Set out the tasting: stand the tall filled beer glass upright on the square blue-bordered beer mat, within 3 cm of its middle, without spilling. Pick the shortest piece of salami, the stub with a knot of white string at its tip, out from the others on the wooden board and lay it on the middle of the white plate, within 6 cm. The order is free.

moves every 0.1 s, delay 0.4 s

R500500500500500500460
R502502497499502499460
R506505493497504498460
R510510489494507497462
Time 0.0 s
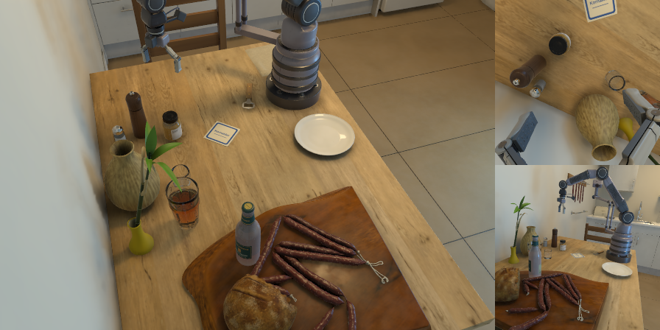C548 R447678498500600500588499452092

R513513486492511497500
R515514483491514496500
R516514483490515495500
R515514484491515494500
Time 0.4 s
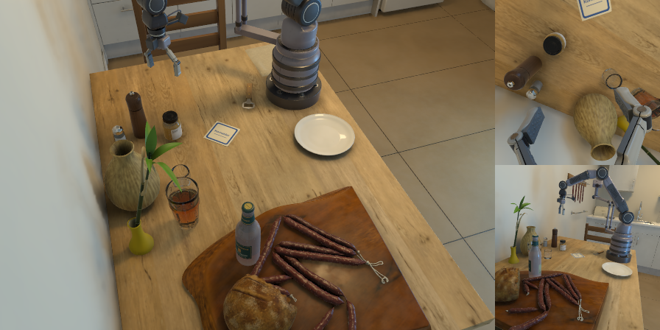C548 R449680495503600495585495447070

R514514485492516494500
R513514487492516495500
R512513489493517495500
R511513490494517494500
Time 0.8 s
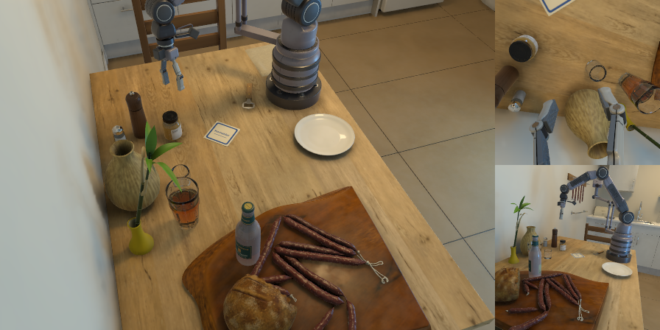C548 R455686489506598482573483433048

R510514492495517494500
R510514494496517495500
R509514495497517495500
R509515496497518494500
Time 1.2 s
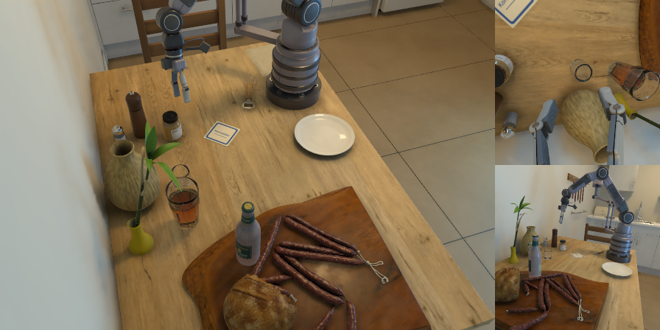C548 R460693483508595468549469419048

R508515498498518494500
R507516500499518495500
R507516502500518495500
R507517504500518495500
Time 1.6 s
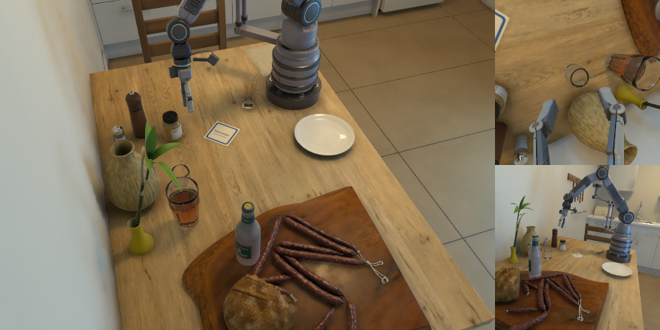C548 R464698480506592462527462411048

R507518505501518495500
R507518506502518495500
R507518508502518496500
R507519510503518496500
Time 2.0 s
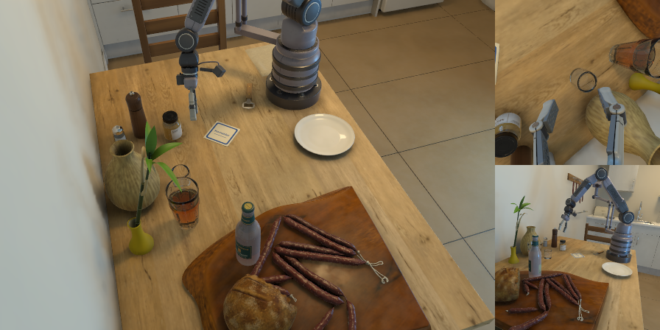C548 R467705481503592460498460408048

R508519512504517496500
R508519514505517496500
R508519516505518496500
R509520517505518497500
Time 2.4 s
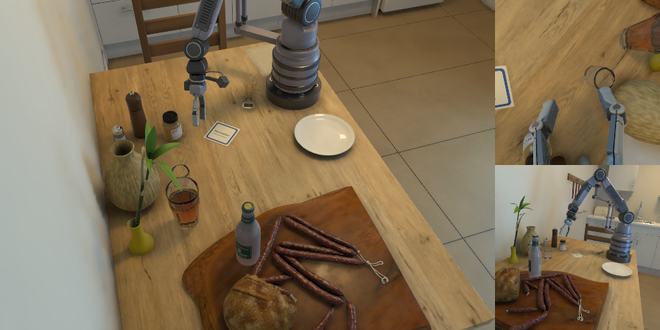C548 R470713484498593462471463412048

R510520519506517497500
R510519521507517497500
R510518522508517497500
R511518523509517498500
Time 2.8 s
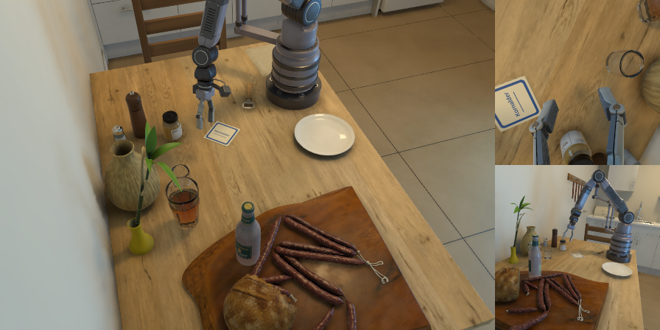C548 R474722490494595470446472421048

R512517525509516498500
R513516527509516498500
R513515528510516499500
R514514529511516500500
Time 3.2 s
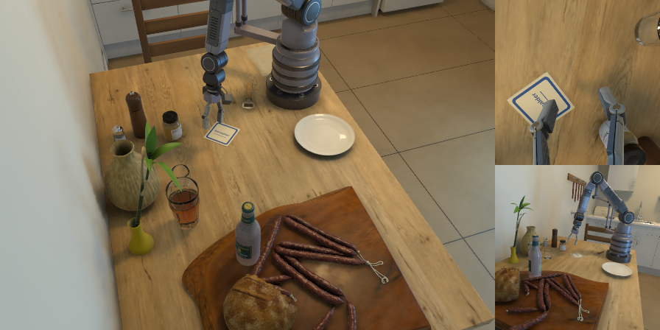C548 R479730499493598482426483435048

R515513529511515500500
R515511530511514500500
R516509532512514500500
R516507532512514500500
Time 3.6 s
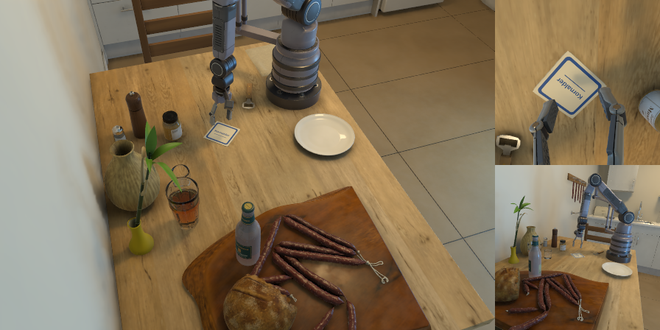C548 R485736511492600499412493453048

R517506533513514500500
R517504534514514501500
R518502534514513502500
R518499533514512502500
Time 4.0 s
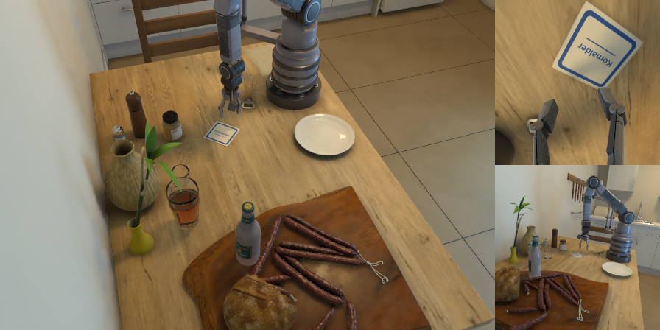C548 R492740524494598518404499473048

R518497532514511501500
R515497527511509501500
R511498520509506501500
R506498512506504501500
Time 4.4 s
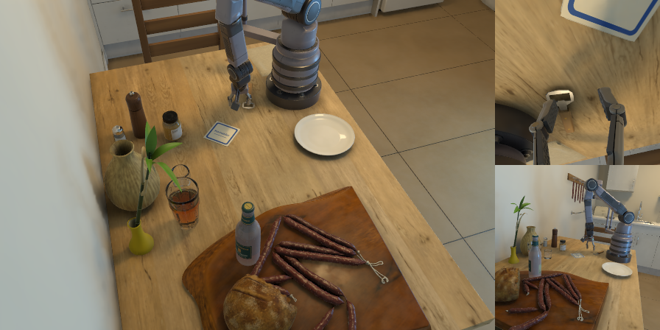C548 R500742539499592538400501493048

R503499505
hold
hold
R500501500
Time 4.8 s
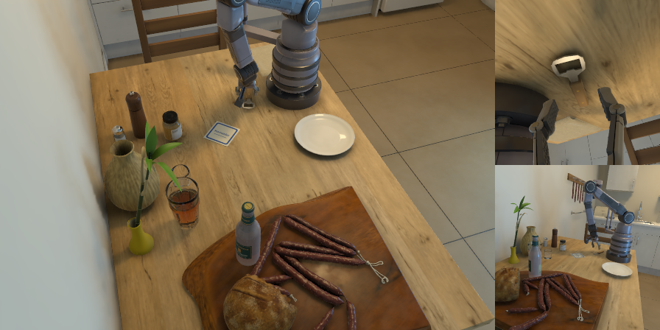C548 R506740550503585553400500506048

R500507505
R501515510
R502520514
R502522516499500499500
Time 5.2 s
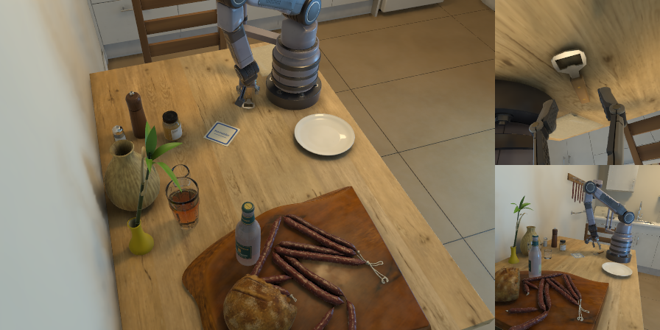C548 R506740550503585553400500506048

R501521515
R501517513
R501510507
hold
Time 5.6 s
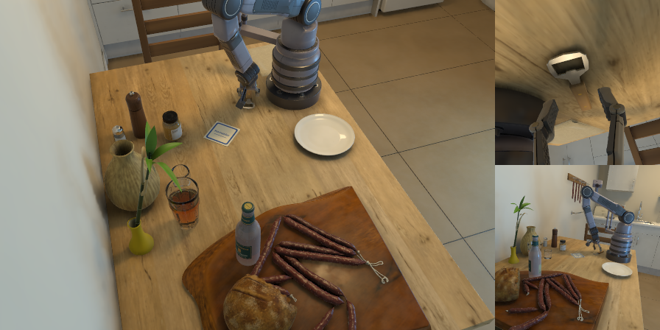C548 R507748555504585553400500506048

hold
R499500500
hold
R500500500500500500460
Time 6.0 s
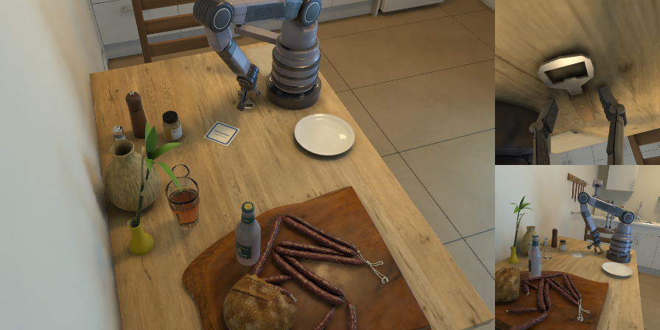C548 R507753559504585552400501506048

R500500500500500500460
R500500500500500500460
R500500500500500500460
R500500500500500500464
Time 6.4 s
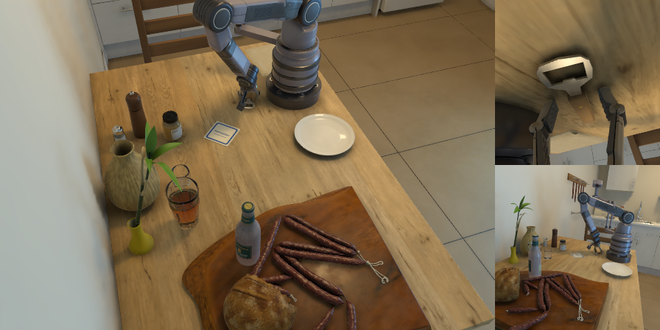C548 R507753559504585552400500506048

hold
hold
hold
hold
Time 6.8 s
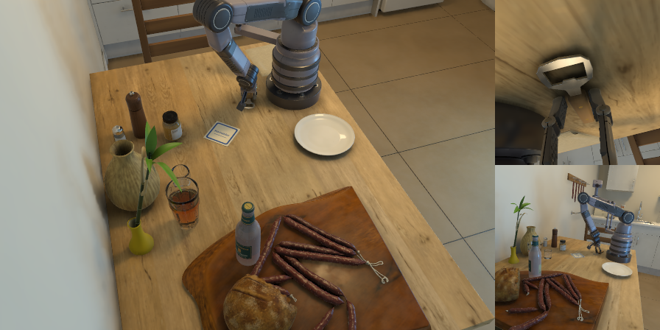C548 R507753559504585552400500506021

hold
R500491494
R499481487
R495473476498500502500
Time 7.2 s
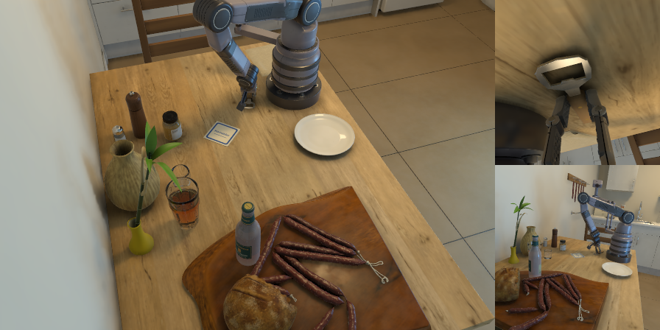C548 R507753559504585552400500506020

R492471466496500504500
R487478457492500508500
R483487451489501510500
R482490447487502511500
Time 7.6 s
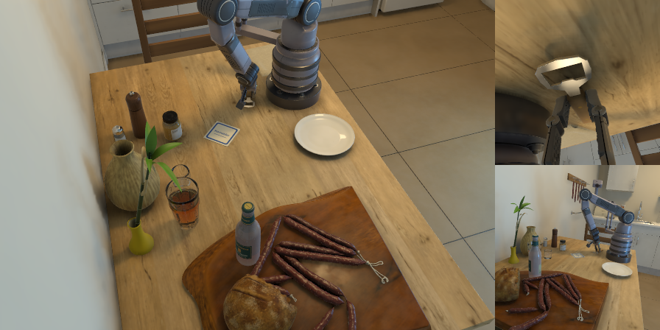C548 R507747555503585552400500506020

R484490446486501510500
R487489445486501510500
R490488446486501509500
R494486446485501507500
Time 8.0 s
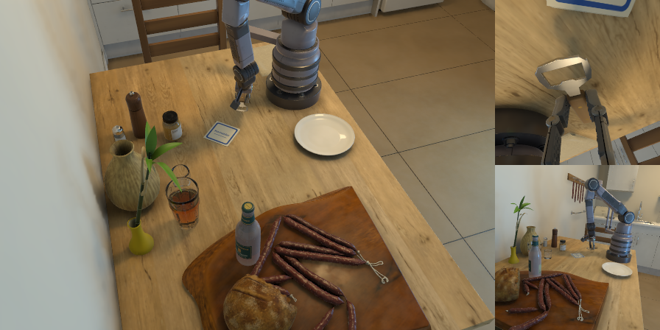C548 R500739536492591541401488508020

R498484446485501506500
R501483446486501505500
R504482447486501504500
R508482447485501503500
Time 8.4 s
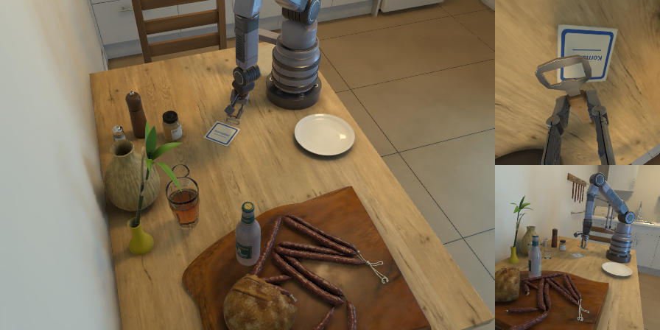C548 R494734512479595521404476513020

R511482448486501503500
R515482449486501502500
R519483450486500500500
R523484451487500499500
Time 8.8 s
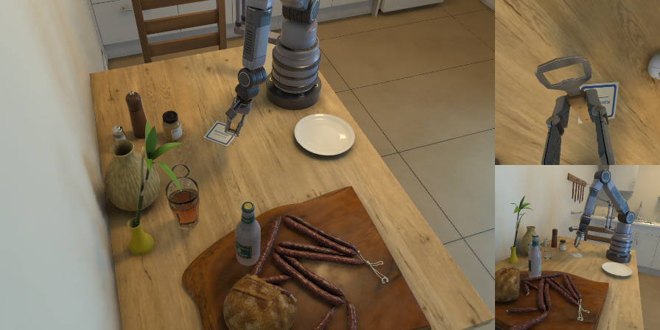C548 R494727489472596501406472520020

R526485452487500498500
R530486454488500497500
R533487456489500496500
R536489458489499496500
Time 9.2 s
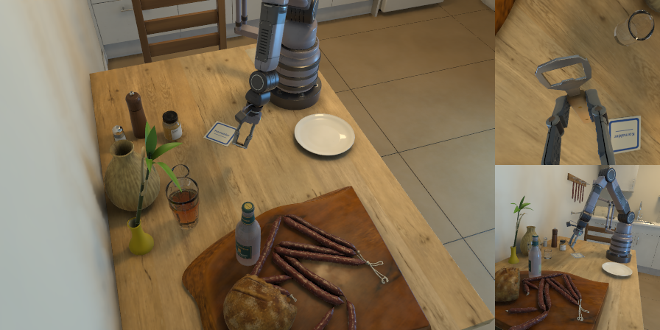C548 R501720466469593481407475527020

R539491460489499495500
R541493462490499494500
R541494463491499494500
R534498459490499497500
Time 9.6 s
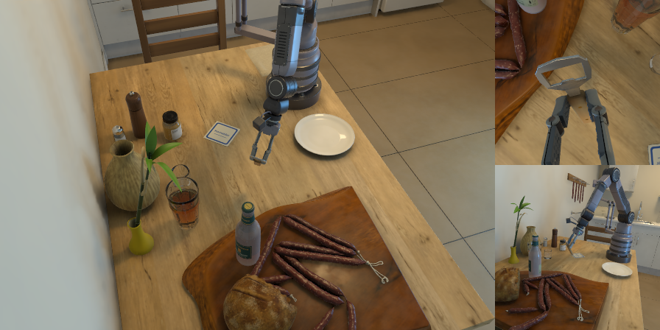C548 R516714444473589463406485531020

R524503454488499501500
R512506452486499504500
R503507451485500507500
R501506452484499507500
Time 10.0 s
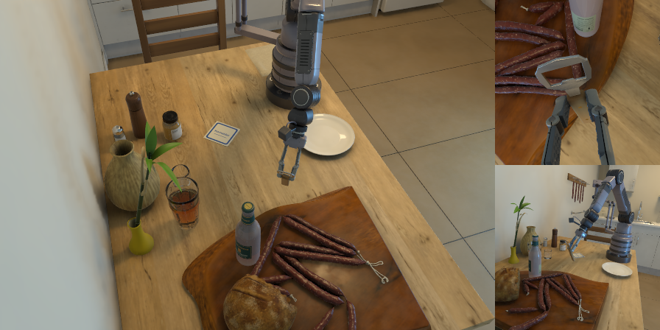C548 R531711428480585452405495531020

R503504453482497505500
R507502457482495503500
R511502462483494501500
R511501471486494500500
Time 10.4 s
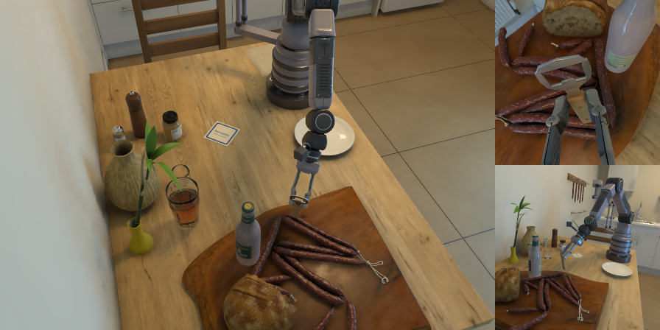C548 R535714408474572435405494532020

R510501481490495499500
R506500490494497499500
hold
hold
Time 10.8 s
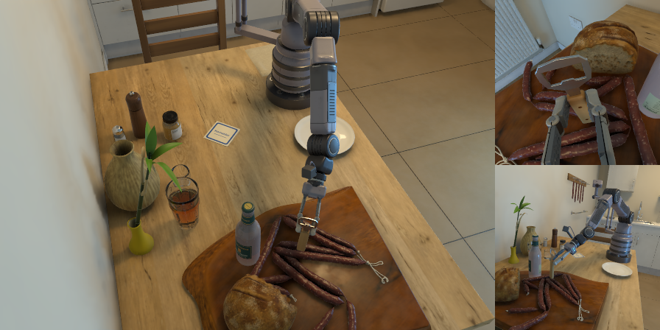C548 R539715389478550416403498525020

R499500500
R499500499
R491504492500501501500
R482509482
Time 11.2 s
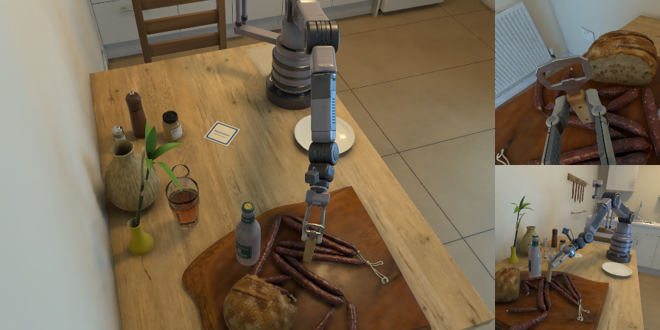C548 R540716386481546413402501522020

R478511477501501500500
R477511477501501500500
R484513484
R493514493
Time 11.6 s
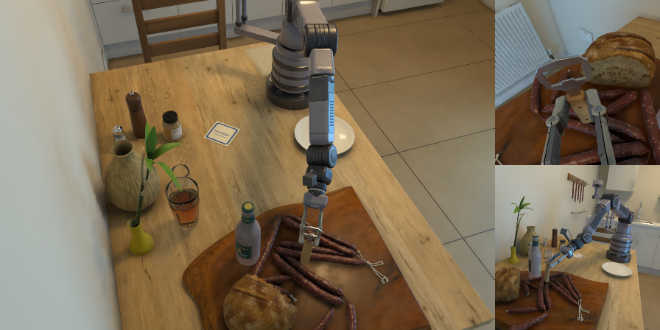C548 R538717383480546413403500523020

R498515497
R497515498
R492510499500502500500
R486503499
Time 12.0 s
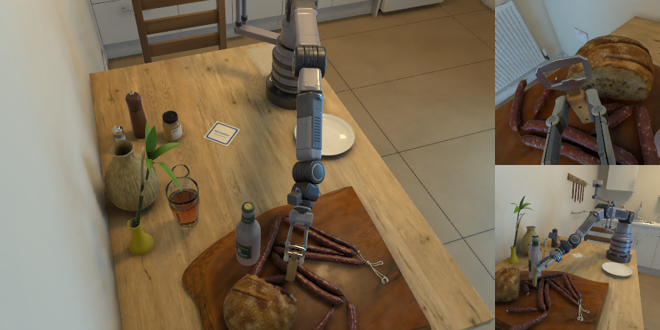C548 R529723375479547414403500524020

R485500497500502500500
R487500497500502500500
R493500500
R498500504
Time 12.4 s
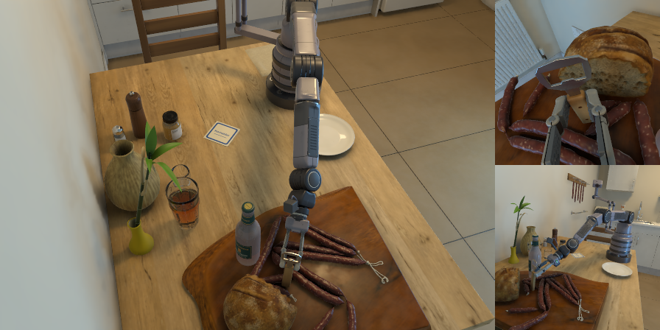C548 R527727375478547415403500525020

R500500509501501500500
R500500512502501500500
R500499512502500500500
R499500511502500499500
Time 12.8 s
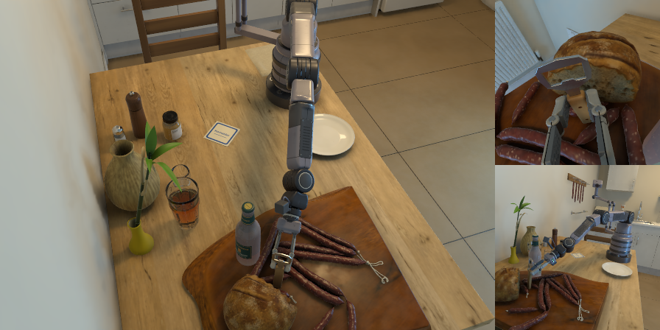C548 R522727375476547415404500527020

R498500510
R498499510501501500500
R499497506502500500500
R500493500501500500500
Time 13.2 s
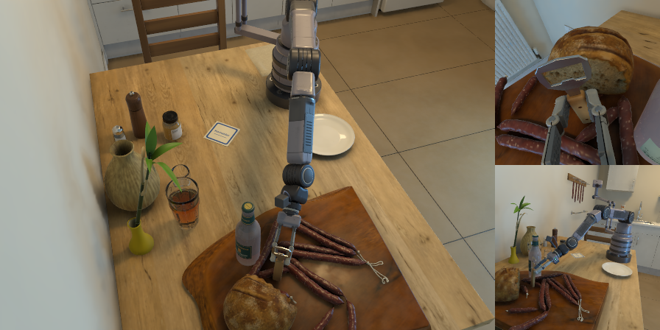C548 R523727379476549416404499527020

R503487494497500501500
R507482490493499502500
R509487485489499503500
R510498481486499503500
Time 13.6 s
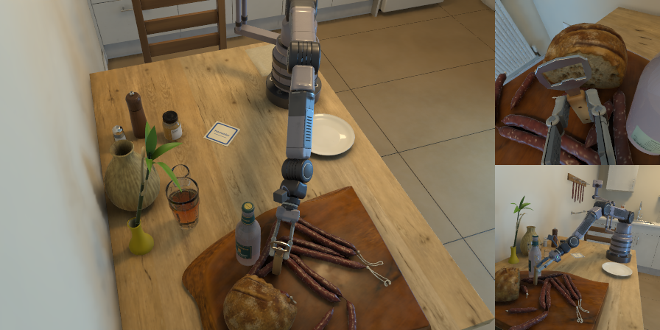C548 R522726382476550417404499528020

R511504480484499504500
R511504481484500504500
R507503488490500502500
R503501496496500501500
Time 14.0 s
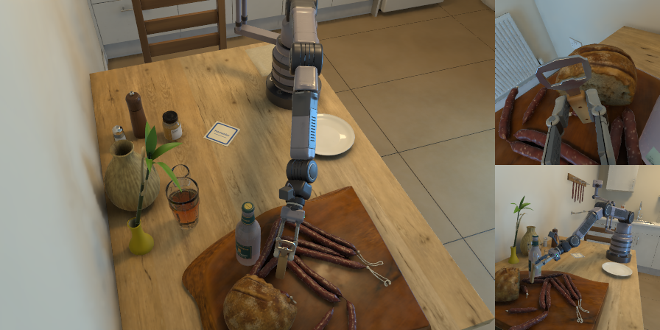C548 R525721376475536410404499527020

hold
R500500500
hold
hold
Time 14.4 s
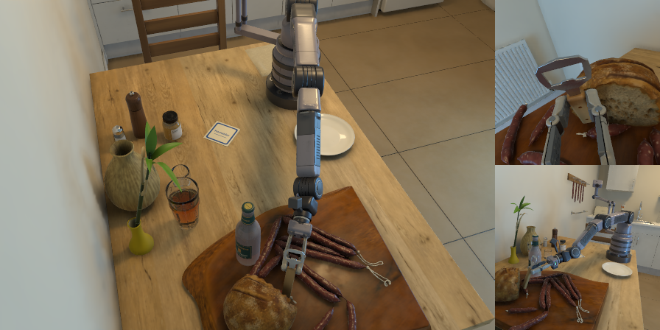C548 R528722370474521406404499527020

R500506498500499499500
R501512496
R501516497
R500516500
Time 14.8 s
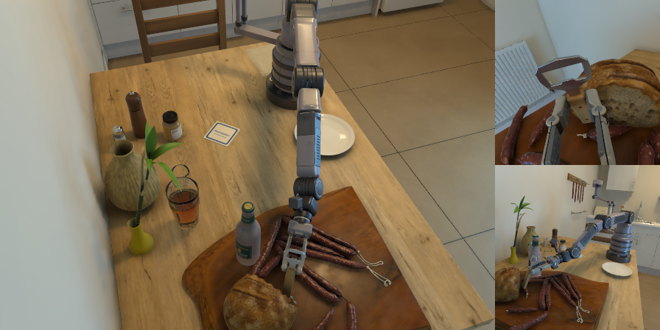C548 R528722370474521406404499527020

R494510503501500499500
R488503507503501499500
R486499507503502499500
R487499505503502499500
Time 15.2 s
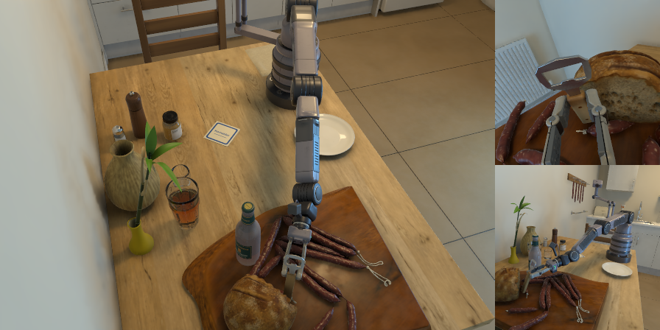C548 R529728369475521406403500526020

R491499504
R497499505502501500500
R502498504503500499500
R506498503504499499500
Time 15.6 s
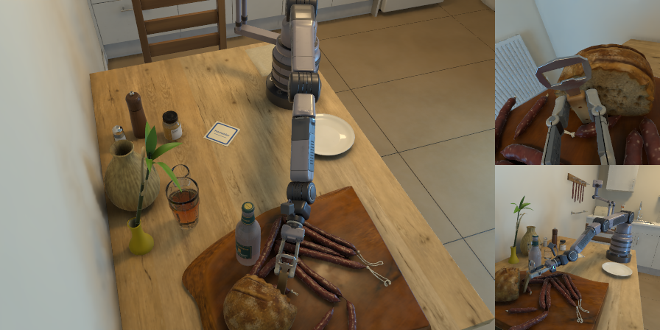C548 R524729372473525407404501528020

R507499503505499499500
R507499503505499499500
R511499501504498499500
R516499499503498499500
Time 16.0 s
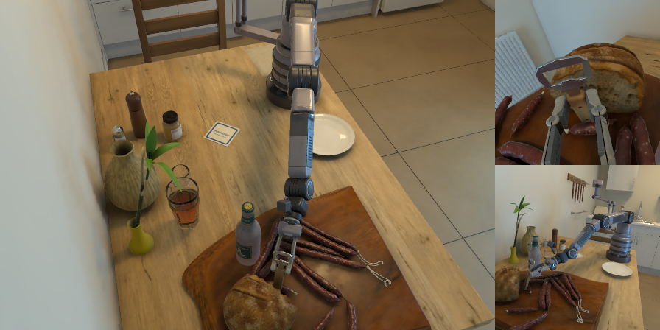C548 R523729374473529408404501528020

R513499501504498499500
R506498504505499499500
R502498506506500499500
R502499507507500498500
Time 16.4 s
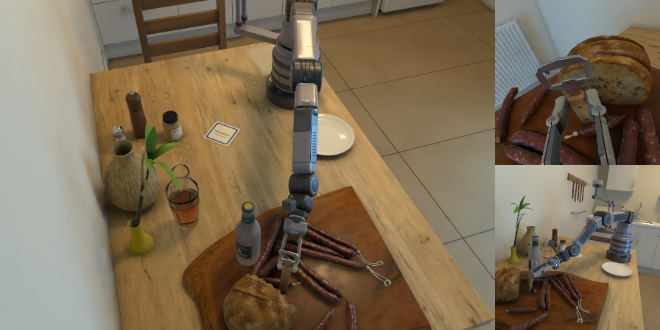C548 R528728374476536410403500526020

R501499509507500498500
R501499512506499499500
R504492509504499499500
R508486505502499500500
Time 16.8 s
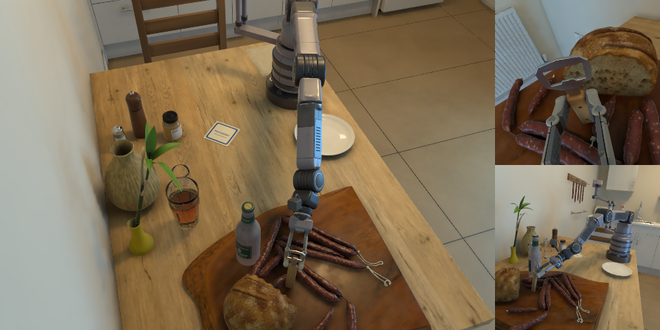C548 R530728376478543413403500525020

R513484505500499500500
R516485509498499500500
R518486511496498501500
R519487511496498501500
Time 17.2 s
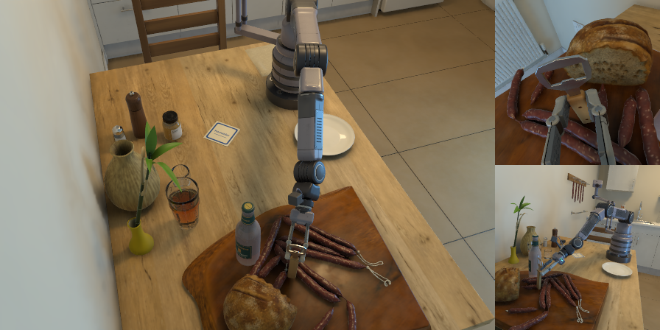C548 R532724380480550416403500524020

R512492507
hold
hold
hold
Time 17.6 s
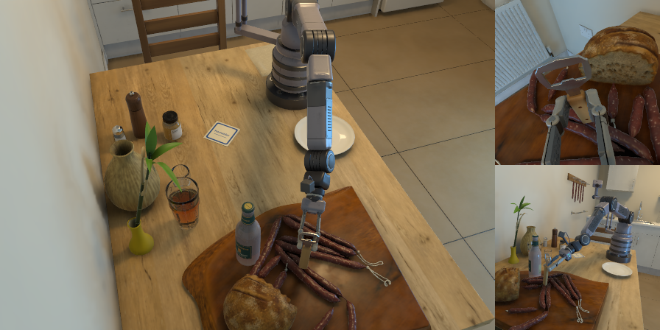C548 R540718384481546413402500521020

R483502507501503500500
R465504515503505500500
R458504518503506499500
R461504517503507499500
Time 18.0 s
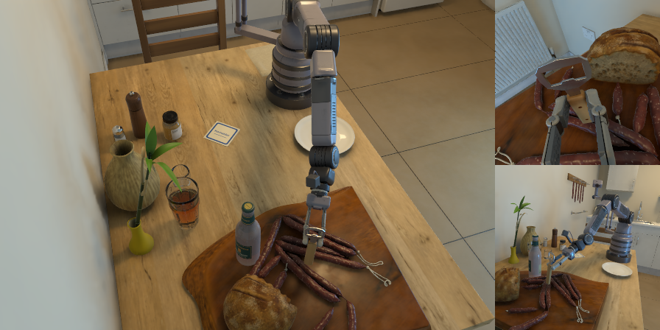C548 R541718385481546413402500521020

R471507514502505500500
R483511510501503500500
R493512505
R498512501
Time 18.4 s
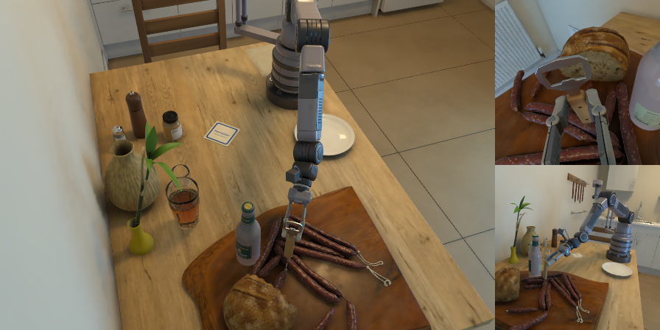C548 R527719391475549416404500528020

R500512500
R501511499
R502507496
R503503493500499500500
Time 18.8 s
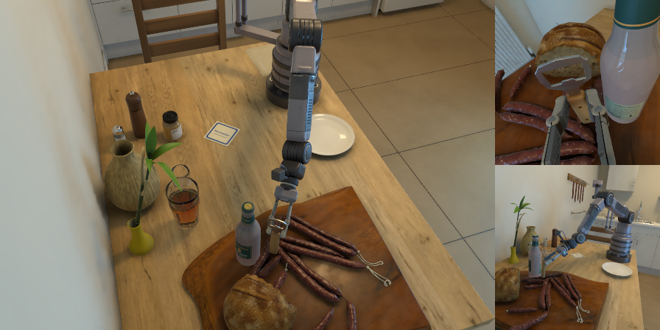C548 R521723395472550418405500532020

R504499490
R504499491
R502497495
R501494499
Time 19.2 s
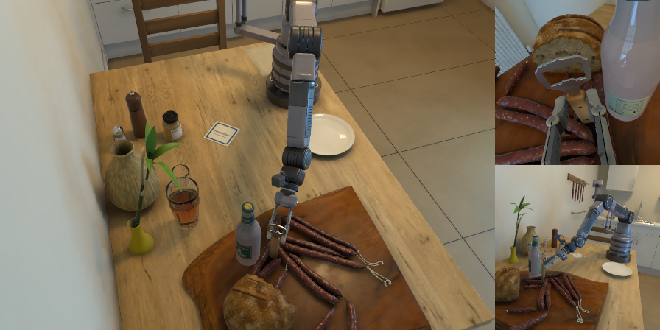C548 R521727394472550418405500532020

R503485503500499500500
R507478505
R518481503501498500500
R529487501502496500500
